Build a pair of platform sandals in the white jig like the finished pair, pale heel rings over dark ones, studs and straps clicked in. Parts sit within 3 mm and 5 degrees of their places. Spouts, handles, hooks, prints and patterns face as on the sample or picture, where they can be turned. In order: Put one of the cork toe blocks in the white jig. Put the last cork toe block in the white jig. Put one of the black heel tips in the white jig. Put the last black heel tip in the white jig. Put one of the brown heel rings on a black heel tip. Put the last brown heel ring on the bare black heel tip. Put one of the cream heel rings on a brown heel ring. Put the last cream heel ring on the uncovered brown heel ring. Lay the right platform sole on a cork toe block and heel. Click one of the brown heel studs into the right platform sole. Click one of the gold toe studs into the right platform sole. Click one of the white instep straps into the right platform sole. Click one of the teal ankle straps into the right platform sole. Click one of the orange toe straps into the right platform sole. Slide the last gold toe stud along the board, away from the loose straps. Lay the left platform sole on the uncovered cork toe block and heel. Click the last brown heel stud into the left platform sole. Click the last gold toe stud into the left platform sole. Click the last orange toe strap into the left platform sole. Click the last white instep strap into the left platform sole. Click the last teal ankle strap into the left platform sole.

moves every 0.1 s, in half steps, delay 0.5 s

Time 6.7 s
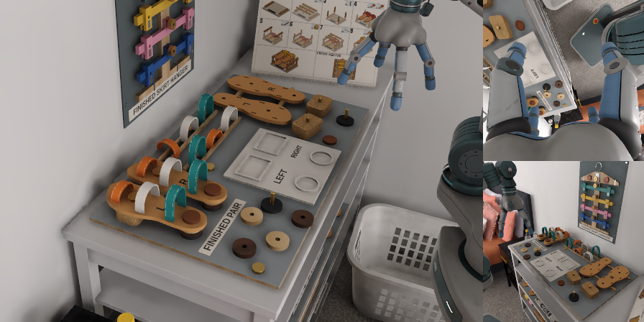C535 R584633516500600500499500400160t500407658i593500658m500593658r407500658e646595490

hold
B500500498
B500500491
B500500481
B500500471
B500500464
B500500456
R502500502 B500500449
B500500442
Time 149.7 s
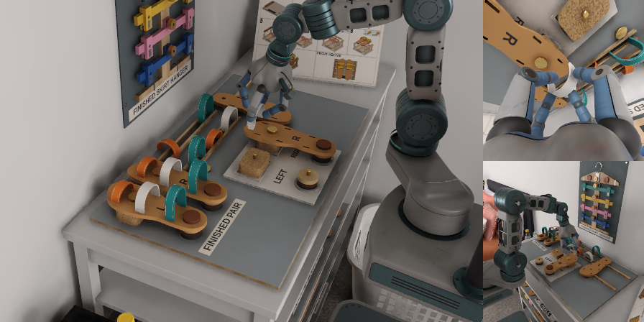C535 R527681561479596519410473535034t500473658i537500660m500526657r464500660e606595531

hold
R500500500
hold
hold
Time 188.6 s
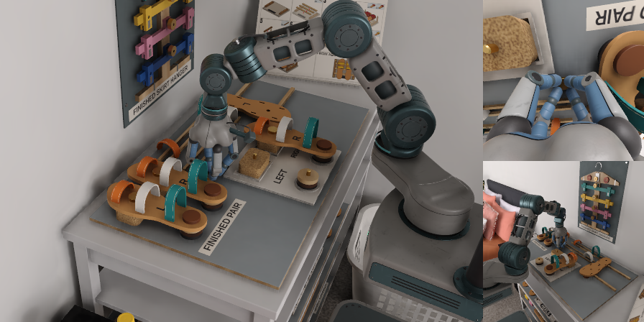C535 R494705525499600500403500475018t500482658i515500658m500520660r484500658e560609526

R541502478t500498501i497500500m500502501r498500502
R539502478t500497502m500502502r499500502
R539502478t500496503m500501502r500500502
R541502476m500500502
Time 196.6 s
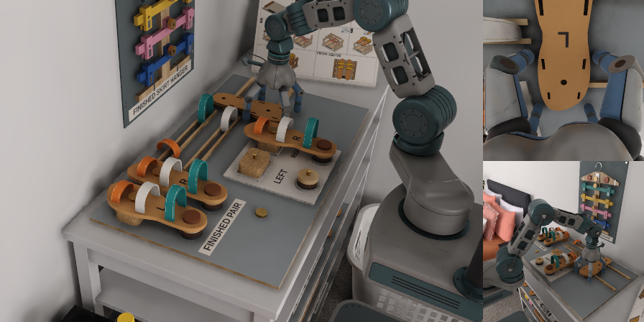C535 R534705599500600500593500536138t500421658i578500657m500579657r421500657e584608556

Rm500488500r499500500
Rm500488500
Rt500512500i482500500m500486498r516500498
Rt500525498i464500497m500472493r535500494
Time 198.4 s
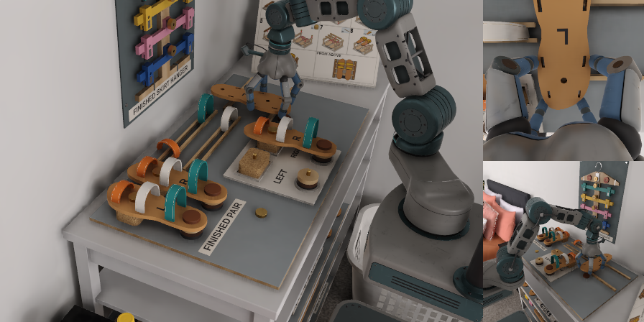C535 R534695599500600500593500537099t500433657i568500657m500552657r441500657e586606554

R487488455500438500500i453499491m501462487r543499488
R489492457500438500500i453499491m501462487r543499488
R489494459500438500500i453498491m501462487r543499488
R488498461500438500500i453498491m501462487r543498488
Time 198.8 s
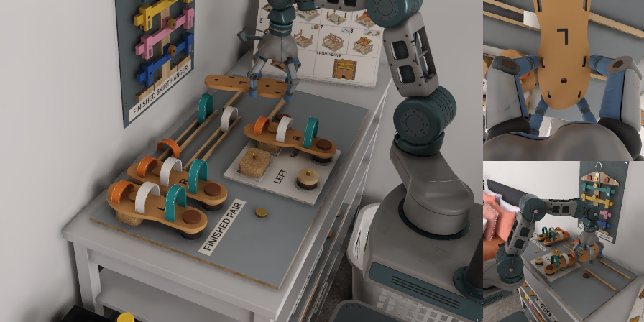C535 R532681592499600500577500564099t500433657i568500657m500552657r441500657e589602549

R488498461500438500500i453498491m501462487r543498488
R490500463500438500500i453498491m501462487r543498488
R490502463498438500500i453498491m502462487r543498488
R490504463498438500500i453498491m502462487r543498488e502504494
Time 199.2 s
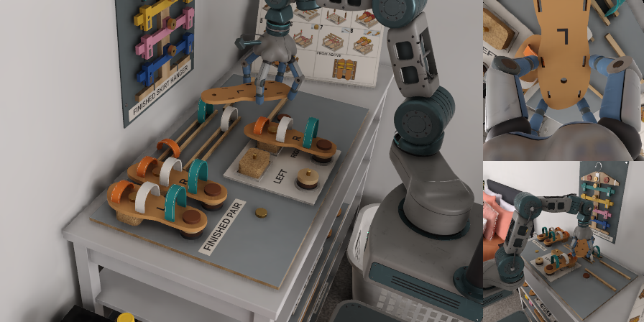C535 R530678583499600500540500592099t500433657i568500657m500552657r441500657e590600545

R490504463500438500500i453498491m502462487r543498488e502504494
R490504465500438500500i453498491m502462487r543498488
R490504463500438500500i453498491m502462487r543498488
R490506461498438500500i453498491m502462487r543498488
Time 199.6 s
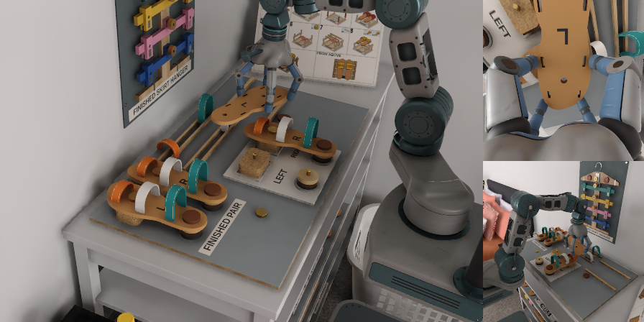C535 R527678574500600500494500600099t500433657i568500657m500552657r441500657e591599542

R490504461498438500500i453498491m502462487r543498488
R490506463500438500500i453498491m502462487r543498488
R488506461500438500500i453497491m502462487r543498488
R487504459500438500500i453497491m502462487r543498488
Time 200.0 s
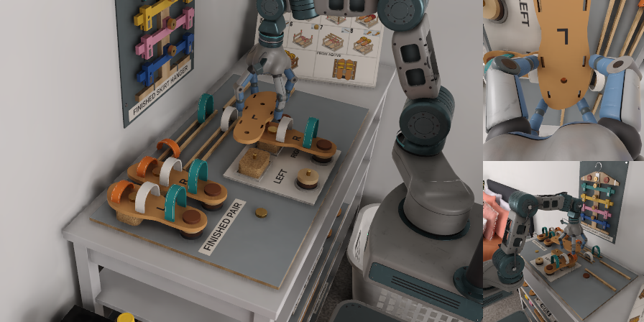C535 R525679565500600500445500583099t500433657i568500657m500552657r441500657e591600539

R487506457500436500500i453497491m502462487r543497488
R487510455500436500500i453497491m503462487r543497488
R487514451498438500500i453497491m503462487r543497488
R487518451498440500500i453497491m503462487r543497488
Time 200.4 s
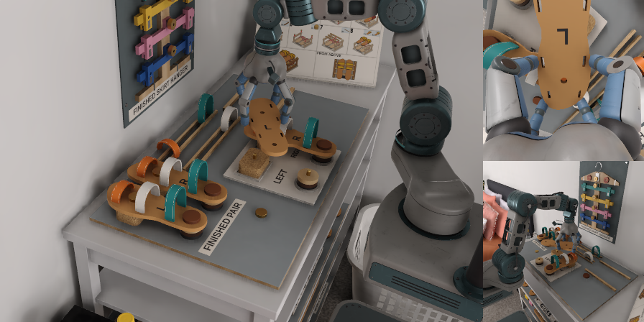C535 R523680558500600499416501554099t500433657i568500657m500552657r441500657e590600538

R487530451500444500500i453497491m503462487r543497488
R487540453500454500500i453497491m503462487r543497488
R490540469500474500500i453497491m503462487r543497488
R495532488i453497491m503462487r543497488
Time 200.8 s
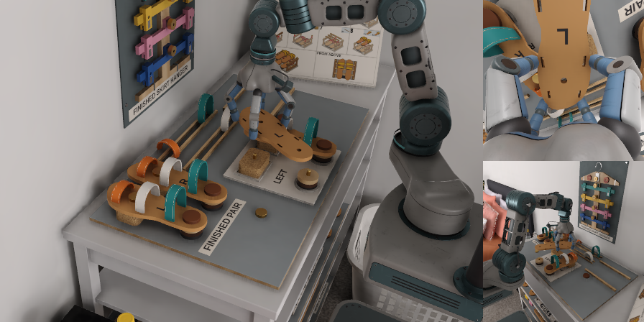C535 R520682549501600500400501510099t500433657i568500657m500552657r441500657e588599535

R500516498i453497491m503463487r543497488
Ri453497492m503463488r543497489
Ri453497492m503463488r543497489
Ri453497492m503463488r542497489
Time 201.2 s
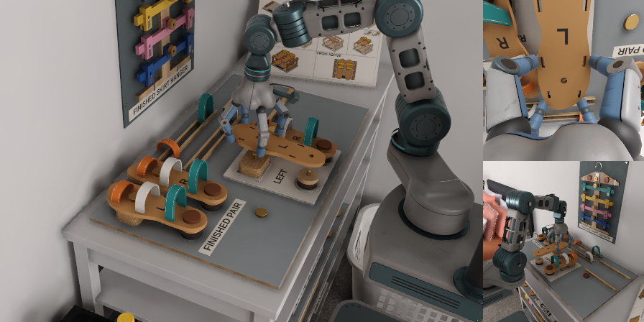C535 R517688538501600500405500469099t500433657i568500657m500552657r441500657e585600532

Ri453497492m503463488r542497489
R500500500500498500500i453497492m503463488r542497489
Ri453497492m503463488r542497489
Ri453497492m503463488r542497489
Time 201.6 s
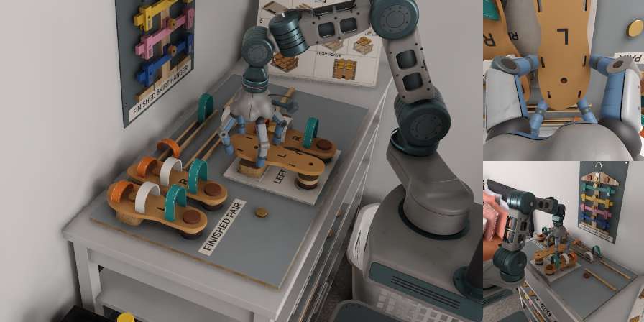C535 R516692537500600500406500466099t500433657i568500657m500552657r441500657e583601532

Ri453497492m503463488r542497489
Ri453497492m503463488r542497489
Ri453497492m503463488r542497489
R500506500i453497491m503463488r542497488
R500512500i453496491m503463488r542497488
R500514500i453496491m504463488r542497488
R500514500i453496491m504463488r542497489e500508502
R500514500i453496491m504463488r542497489
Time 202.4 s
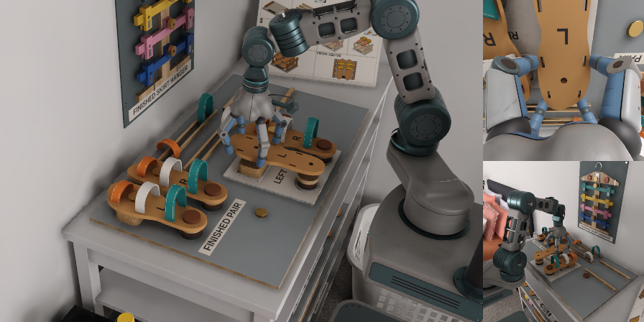C535 R516693537500600500406500465099t500433657i568500657m500552657r441500657e583601532

R500514500t500530497i453496491m504463488r542496489
R500514500i453496491m504463488r542496489
R502512500i453496491m504464488r542496489
Ri453496492m504464489r541496489
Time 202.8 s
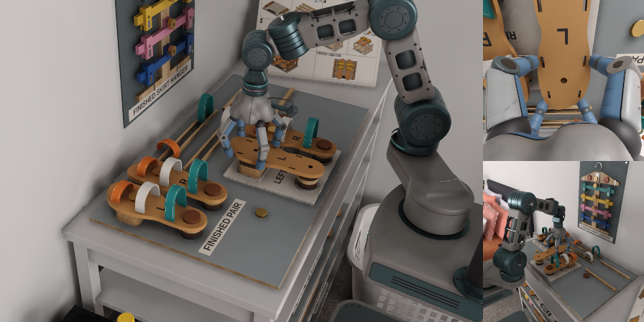C535 R516695537500600500406500465099t500433657i568500657m500552657r441500657e583601532

R500502500i453496492m504464489r541496489
Ri453496491m504464488r541496489
Ri453496491m504464488r541496489
Ri453496491m504464488r541496489
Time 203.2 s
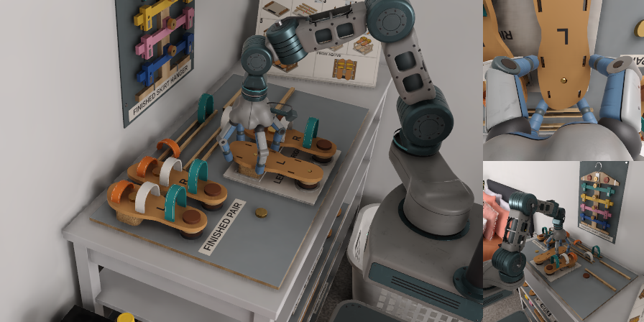C535 R516698537500600500406500465099t500433657i568500657m500552657r441500657e582603532

Ri453496491m504464488r541496489
Rt500502501i486498501m502493499r511498500
Rt500481498i510500499m500516500r484500499
Rt500477496i513500498r484500499
Rt500476494i515500497m500516499r484500498
Rt500493499i508500499m500514499r489500499
R500500500t500505503i502500501m500509500r495500500
Rt500510504m500506500r497500501
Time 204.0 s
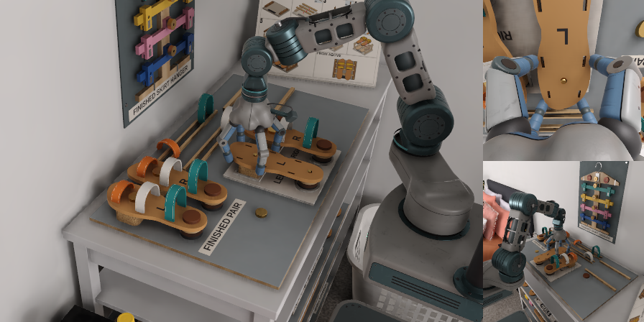C535 R516699537501600500406500465102t500431657i569500657m500553657r440500658e581603532

Rt500508503i499500502m500505501r498500501
Ri499500501m500505500r497500501
Rm500505501
Rm500503500r499500500
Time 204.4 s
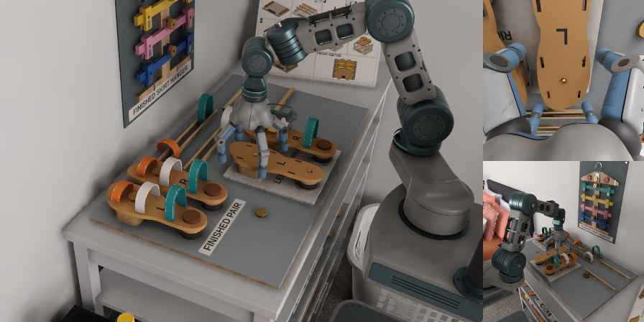C535 R516699537500600500406500465143t500411655i582500656m500573657r422500656e581603532

Rm500502500
hold
R500498500
R500488500
R500476500
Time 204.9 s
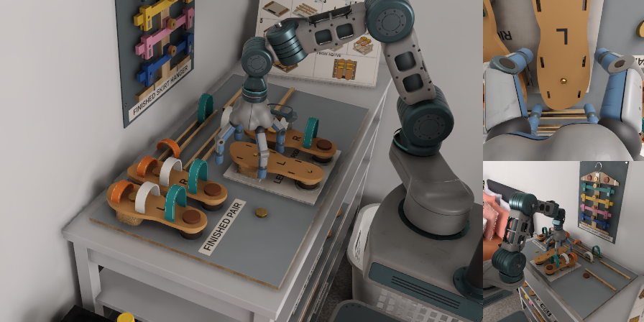C535 R516699537500600500406500465142t500419657i581500657m500580658r419500657e581603532

R500464500
R500456500
R500460500
R500472500
R500486500
hold
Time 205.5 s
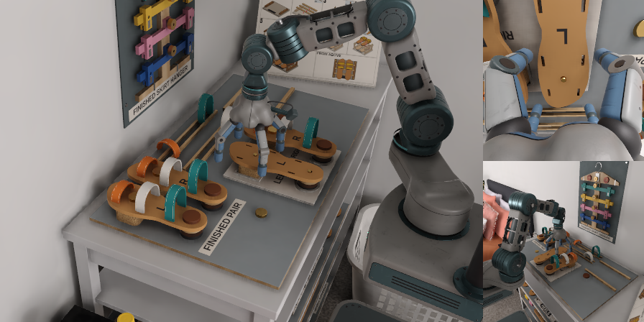C535 R516696537500600500406500465142t500419658i581500657m500580658r419500657e582602532

hold
hold
Ri502500500m500501500r497500500
Rt500496500i512500498m500504500r491500498
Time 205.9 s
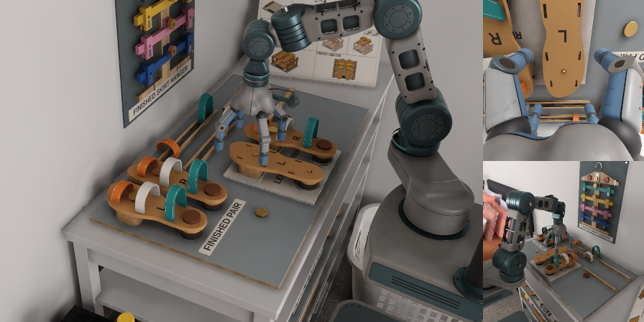C535 R516688537500600500406500465142t500419658i581500657m500580658r419500657e585601532

Rt500495501i529500491m500508500r474500492
Rt500490500i533500486m500506501r463500483
Rt500493500i530500483m500506501r471500485
Rt500494500i517500488m500506500r484500490
Rt500498500i509500493
hold
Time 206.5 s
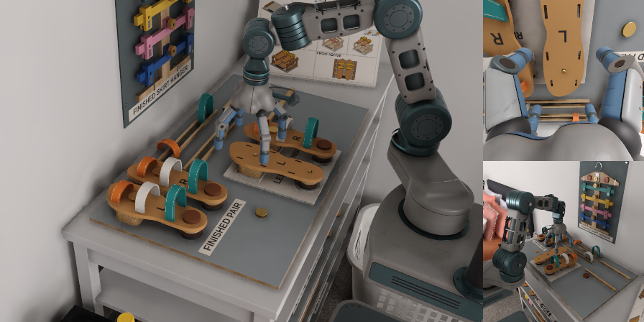C535 R516688537500600500406500465148t500416658i588500656m500583658r413500656e585600532

Rr498500499
R500490502t500512500m500488500r497500497
R502472506r497500498
R511454523500498500500t500510499m500490499
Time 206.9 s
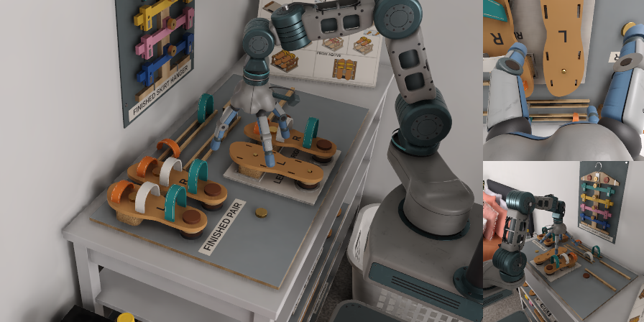C535 R516688537500600500406500465160t500407658i623500639m500593658r380500641e585600532

R523442551500490500500t500510499m500491499
R535442578500484500500t500511500m500489500
R542452596500478500500t500512500m500489500
R544462604500474500500t500512500m500489500
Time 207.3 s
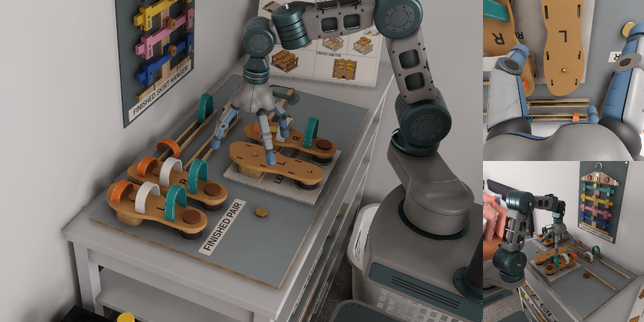C535 R517686537500600500406500465154t500414658i624500638m500587658r377500639e585600532

R547470607500470500500t500511500m500489500
R547476609502470500500t500512500m500489500
R549482609502470500500t500512500m500489500
R547498607502470500500t500512500m500489500e512516539
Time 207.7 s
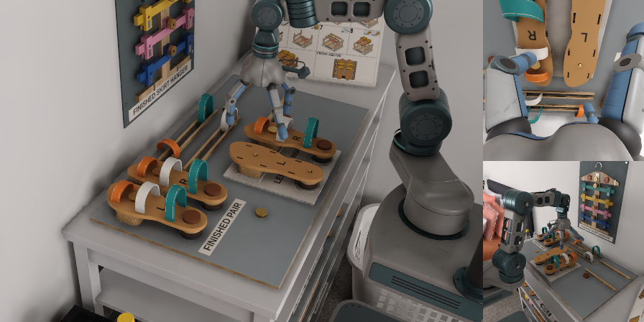C535 R522675549500600500410500457127t500428658i624500638m500574658r376500638e591598534

R546518605502472500500t500512493m500488500
R542548594502476500500t500512483m500488497
R530580570502482500500t500512475m500488487
R519600543502488500500t500506486m500488480
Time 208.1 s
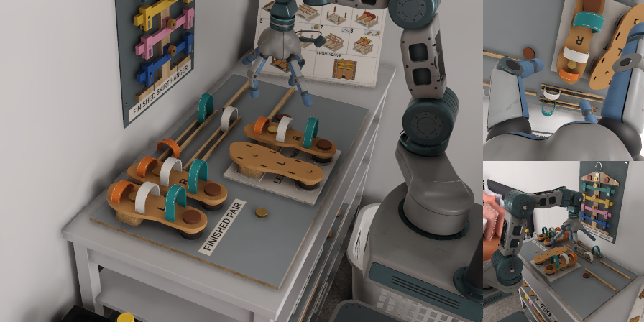C535 R533668575500600500423499436095t500445658i624500638m500560658r376500638e597599542

R507606520t500504489m500489474
R500592504t500502498m500496499
R498566498t500507492i497500503m500490499r503500503
R500538496t500499500i499500500m500499497r501500500
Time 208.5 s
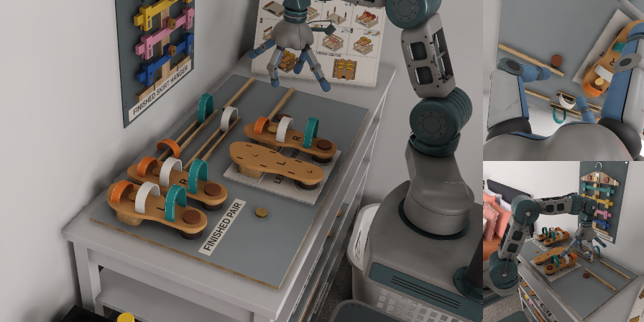C535 R542678595500600500436500423063t500462641i624500638m500545654r376500638e598603551

R500516498t500502499i498500501m500493491r502500501
R500504498500500500500t500498499i501500499m500503491r499500499
Rt500502496i500500499m500503506r500500499
Rt500504495i495500504m500497504r505500504
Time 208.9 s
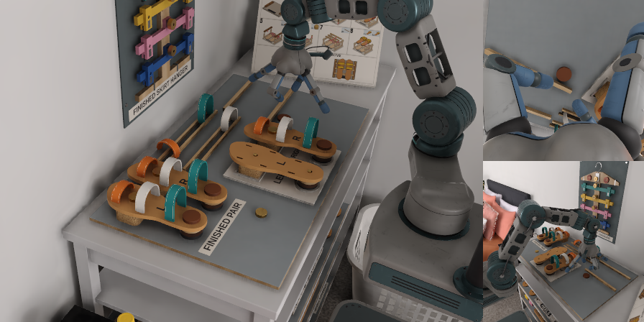C535 R543695598500600500438500422050t500466632i624500638m500535639r376500638e596606554

Rt500499500i501500499m500501495r499500499
hold
hold
hold
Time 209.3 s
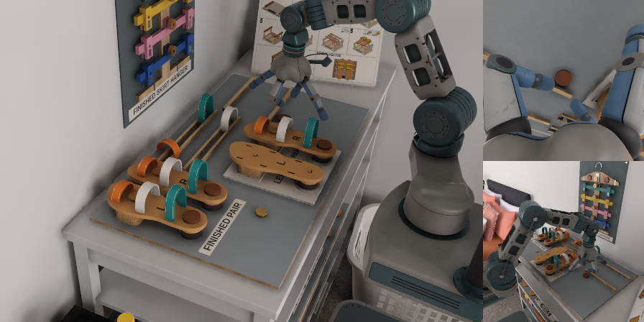C535 R543698597500600500438500422044t500468629i623500639m500531631r377500639e596607555

R500514500
R498530502
R498544502
R498548500
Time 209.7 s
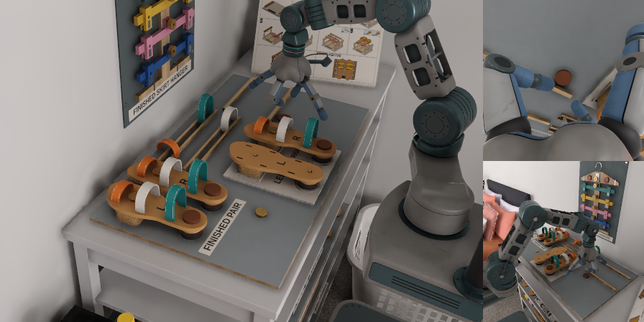C535 R543698597500600500438500422046t500467628i623500639m500532629r377500639e596607555

R500542500
R500532500
R500524500
R500518500500500500500
